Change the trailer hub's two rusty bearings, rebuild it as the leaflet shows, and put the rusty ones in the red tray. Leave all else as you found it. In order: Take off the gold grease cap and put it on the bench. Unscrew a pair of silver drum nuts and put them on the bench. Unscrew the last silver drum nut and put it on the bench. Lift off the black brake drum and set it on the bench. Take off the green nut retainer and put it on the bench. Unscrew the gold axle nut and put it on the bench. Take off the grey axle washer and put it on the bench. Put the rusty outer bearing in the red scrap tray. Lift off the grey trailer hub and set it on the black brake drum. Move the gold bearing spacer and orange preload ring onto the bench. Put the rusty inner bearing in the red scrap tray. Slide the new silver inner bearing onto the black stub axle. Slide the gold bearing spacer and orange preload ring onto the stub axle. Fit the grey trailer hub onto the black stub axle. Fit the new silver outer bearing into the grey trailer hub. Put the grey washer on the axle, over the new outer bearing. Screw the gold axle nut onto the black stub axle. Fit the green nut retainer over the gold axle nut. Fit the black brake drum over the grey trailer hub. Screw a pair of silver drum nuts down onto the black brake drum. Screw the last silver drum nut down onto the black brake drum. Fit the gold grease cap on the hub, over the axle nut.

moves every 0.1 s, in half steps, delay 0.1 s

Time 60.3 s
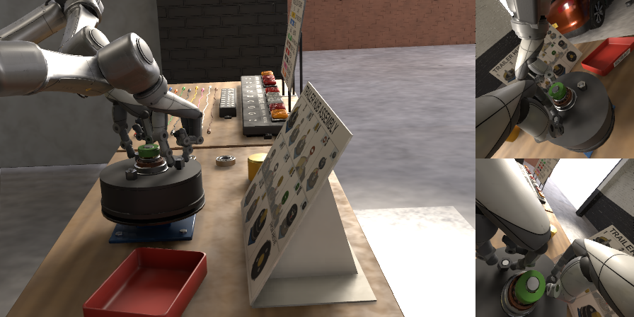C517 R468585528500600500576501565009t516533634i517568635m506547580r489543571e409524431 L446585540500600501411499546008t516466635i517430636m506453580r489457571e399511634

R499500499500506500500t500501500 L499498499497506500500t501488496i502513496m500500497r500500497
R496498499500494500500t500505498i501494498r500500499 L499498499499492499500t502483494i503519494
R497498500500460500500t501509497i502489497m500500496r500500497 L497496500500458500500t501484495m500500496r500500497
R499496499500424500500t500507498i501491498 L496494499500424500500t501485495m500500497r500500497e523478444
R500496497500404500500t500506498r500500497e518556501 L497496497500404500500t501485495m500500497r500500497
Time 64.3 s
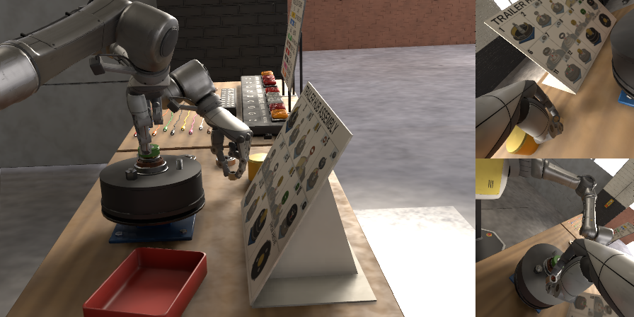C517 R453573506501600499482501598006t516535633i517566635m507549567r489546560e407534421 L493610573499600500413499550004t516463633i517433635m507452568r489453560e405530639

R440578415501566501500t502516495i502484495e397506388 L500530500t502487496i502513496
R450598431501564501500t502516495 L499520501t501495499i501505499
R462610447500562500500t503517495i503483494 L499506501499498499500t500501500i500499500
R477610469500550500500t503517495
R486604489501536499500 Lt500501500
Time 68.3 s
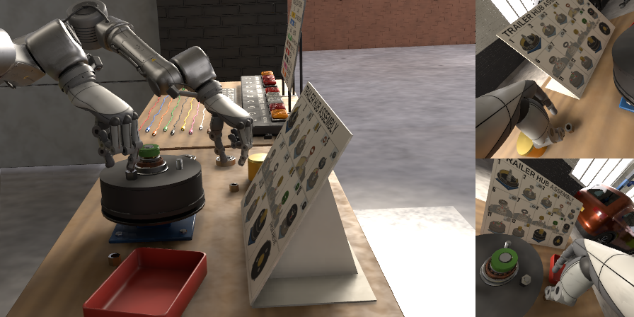C517 R444578504500600501585501447017t515527634i517575635m507547580r489543571e406519429 L494601573500600499414500550017t515473634i516426635m507453580r489457571e404527639

R505484538497568500500e488410623
R505484535499556501500e487434609
R505484532500540500500e485452591
R503486525500524500500e488470565
R500490514500512500500
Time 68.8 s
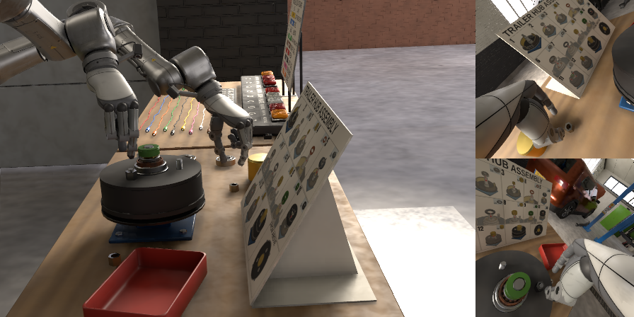C517 R446574514500600500542500409017t515527634i517575635m507547580r489543571e402497458 L494601573500600499414500550017t515473634i516426635m507453580r489457571e404527639

hold
hold
hold
hold
hold
hold
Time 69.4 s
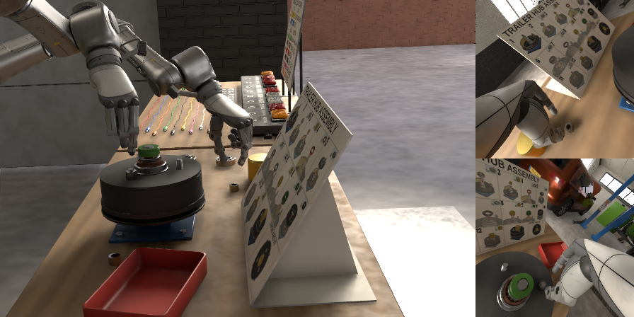C517 R446573515500600500539500408017t515527634i517575635m507547580r489543571e401495462 L494601573500600499414500550017t515473634i516426635m507453580r489457571e404527639

R498500496 L497498497
R498500493
hold
hold
hold
R497514500
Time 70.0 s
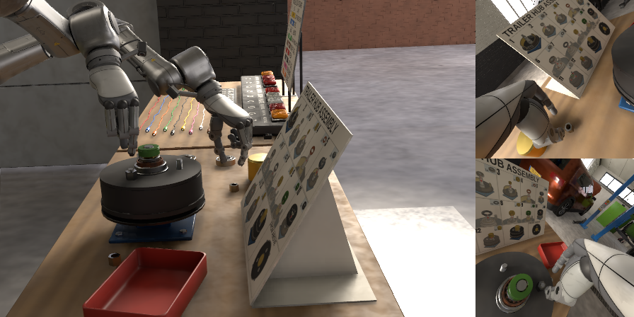C517 R446574515500600500539500408017t515527634i517575635m507547580r489543571e401495462 L493601573500600499414500550017t515473634i516426635m507453580r489457571e404527639

R497532500
R499544499
R499544499t500501500i500498500 L498498496
R497538500t501505500i500495500
R497532500t501508500i500491500
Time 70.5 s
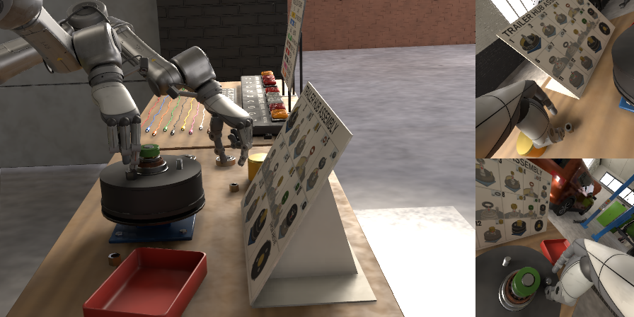C517 R446583515499600500539500408016t515528634i517574636m507547580r489543571e404499462 L494601573500600499414500550017t515473634i516426635m507453580r489457571e404527639

R499518499t501504500i500495500
R497506497t500503500i500494500
Ri500496499
Rt501509498i502489497m500500498r500501498
Rt501516495i503483494m500500496r500500497
Rt501512496i502487496r500500497
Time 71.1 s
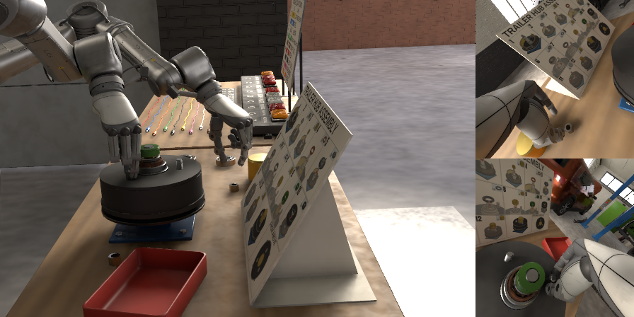C517 R446586515500600500539500408008t516533634i517567636m507547579r489543571e406501463 L494601573500600499414500550017t515473634i516426635m507453580r489457571e404527639

Rt500508497i501490497m500500497r500500497
Rt500508498m500500497r500500497
Rt500506499i501492498m500500497r500500497
Rt500506499m500500497r500500497
R499498499500492500500t500507498i501493498m500500497r500501497
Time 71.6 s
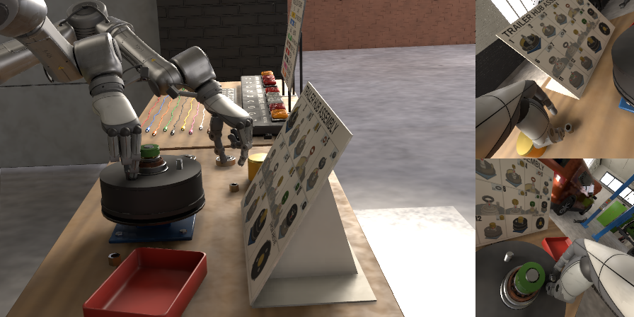C517 R446586515500600500539500408007t516534634i517567635m507547574r489544566e406501463 L494601573500600499414500550017t515473634i516426635m507453580r489457571e404527639

R499498499500454500500t500507498m500500497r500501497
R499498499501412499500e491504428
R497498497501388499500t500507498i501491497m500501497r500501498
R497498497501382499500t500509498i502489497
R497498497501380499500t500511497i502488496r500501499e480536376
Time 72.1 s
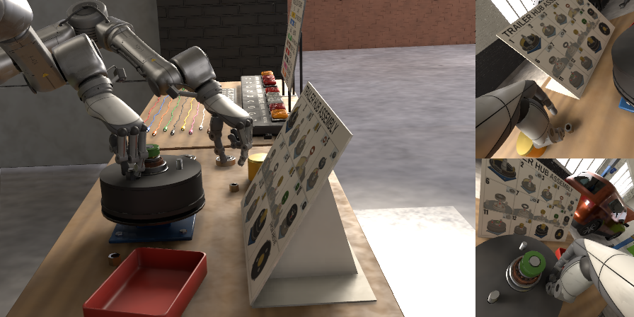C517 R446586515500600500579500439007t516534634i517567635m507547570r489545562e404501451 L493601573500600499414500550017t515473634i516426635m507453580r489457571e404527639

R496498499503380500500t500513496i502486495m500501499r500501499
R496498499503380500500t501515495i502485495e467544386 L497498500
R497498497503388500500t501516495i503483494
R497496497503428500500t501515495
R499496499503472500500t501515495
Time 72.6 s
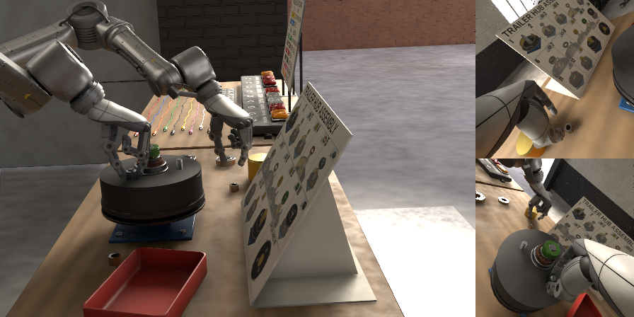C517 R446586515500600499593501537006t516535633i517566635m507549568r489546560e397510423 L494601572500600499414500550017t515473634i516426635m507453580r489457571e404527639

Rt501515495
R499496499503500500500t501515495
Rt501515495
Rt501515495
Rt500511497i502487496
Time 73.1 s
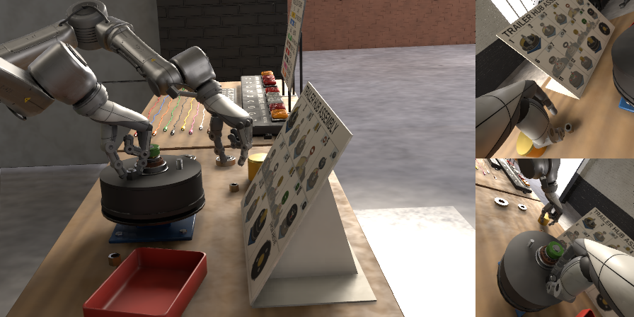C517 R446586515500600500587500549006t516535633i517566635m507549568r489546560e396512420 L493601573500600499414500550017t515473634i516426635m507453580r489457571e404527639

Rt500504499i501495499
R499498499500498500500t500499500i500501500
hold
R499498499500506500500i500501500
R497498500500544500500t500499500i500501500
R497500500499588501500t500497500i500503500e529474569
R496500502500612500500
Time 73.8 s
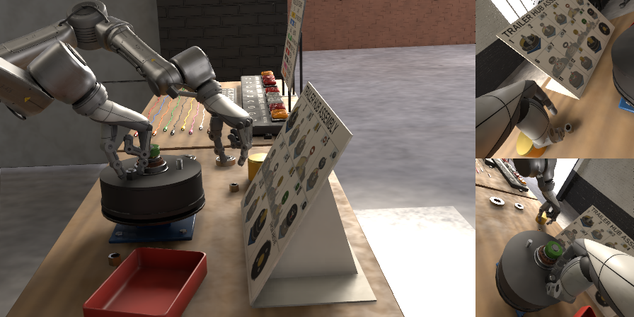C517 R446586515500600500592500539009t516533634i517568636m507549568r489546560e397511422 L493601572500600499414500550017t515473634i516426635m507453580r489457571e404527639

R497498503499618499500i500503500m500500502r500499503e534458618
R497498500497620500500t500498500m500498507r500499506
R497498500497620500500t500501501i499498500m499498512r500497511e525470631
R497498500497620500500t501504501i500495500r500498508
R497498500496612502500i500495500
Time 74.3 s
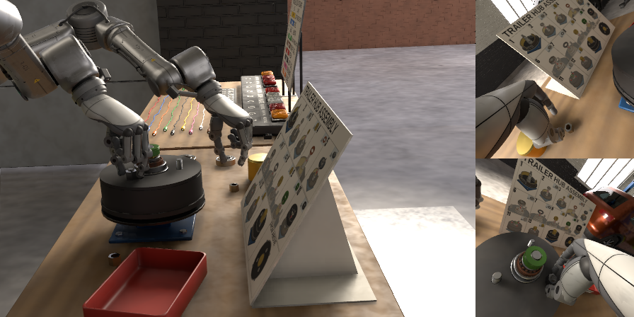C517 R446586515500600502582501442013t515530634i517572636m507547575r489544566e404502448 L493601573500600499414500550017t515473634i516426635m507453580r489457571e404527639

R494498500496574502500t501505500i500494500
R496498499497530500500t500505499i500495499
R497498497497508500500t501511496i502488496m500500497r500501498
R497498497499494499500t502517494i503482493r500500497
R497498500500454500500t501516495i502485495m500500496r500500497
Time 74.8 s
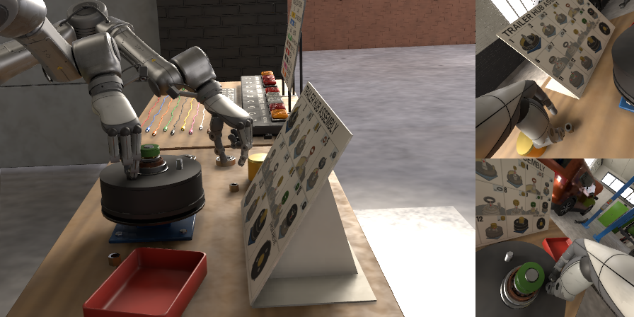C517 R446586515500600500540500408006t516534635i517566636m506547579r489543571e406501462 L494601573500600499414500550017t515473634i516426635m507453580r489457571e404527639

R499498499500412500500t501509497i501491497m500500497r500500497e491502428
R497496497500388500500t500508498i501492498m500500497r500500497
R497496497500382500500t500510497i501490497m500500497r500500497
R497498497503380500500t501512497i502488496m500500497r500501497e478536375
R497498497503380500500t501513496i503486495m500500497r500501497
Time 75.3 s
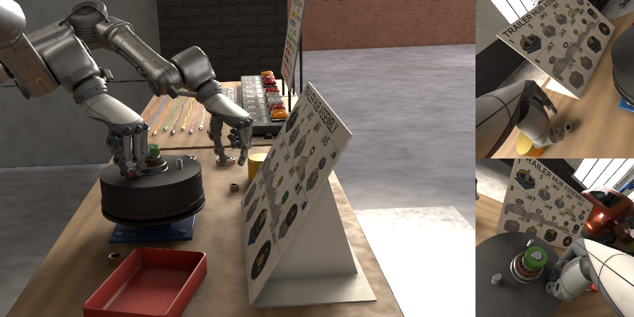C517 R446586515499600499590500457005t516535634i517566635m507547574r489544566e404503445 L493601573500600499414500550017t515473634i516426635m507453580r489457571e404527639

R496498499503382500500t501515495i503485494m500500497r500501497
R497498497503390500500t501512497i502488496e468540406
R497496497504426498500t500504499i500495499m500500501r500500501
R499496499503468500500t500499500i499500500
Rt500498500
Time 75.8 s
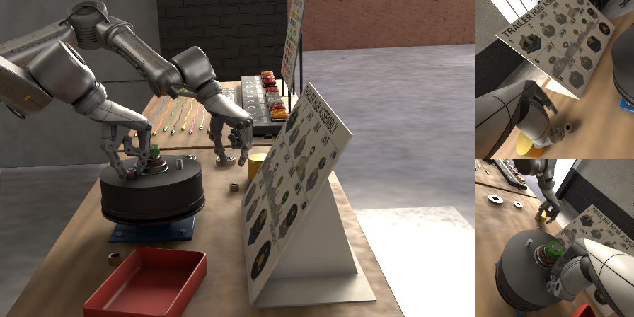C517 R446586515500600499588500547005t516536634i517567635m507547571r489545562e397511421 L494601572500600499414500550017t515473634i516426635m507453580r489457571e404527639

R497498500501506501500i500500499
R497500500501546501500t500499500
R497500500501588501500t500497500i500502500e529480563
R499498501500612500500t499495500i499504500m500500502r500499503
R497498500499618499500i499504500m500501504r500499505e533460617
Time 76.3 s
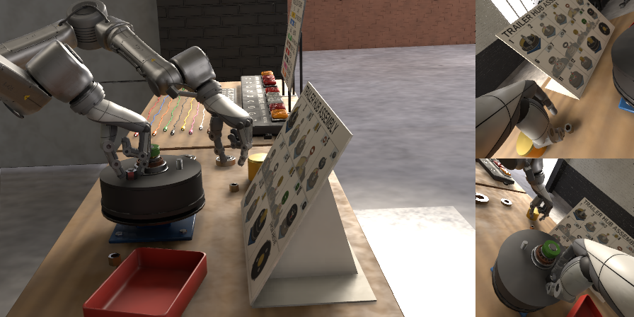C517 R446586515499600501598501522009t516533634i517569635m507547572r489545564e399510425 L493601572500600499414500550017t515473634i516426635m507453580r489457571e404527639

R497498500497620497500m500501504r500499506
R497496500496620499500t500502500i500499500m500500506r500500505e525468631
R499496501497620500500t501505500i501496500r500500503
R497498500497612500500
R497498500496574502500i500496500
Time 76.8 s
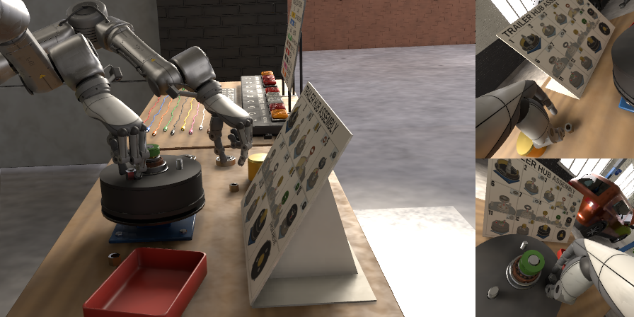C517 R446586515500600502568501427012t515531634i516572635m507547579r489544571e405502454 L493601573500600499414500550017t515473634i516426635m507453580r489457571e404527639

R497498500497532500500t500498500i500496500
R497498497i500496500
R497498497500494500500t500502499i500497499
R499498499499454501500t501510498i501492497m500500498r500500498
R499498499500412500500t501515496i502487495m500500496r500500497e491504434
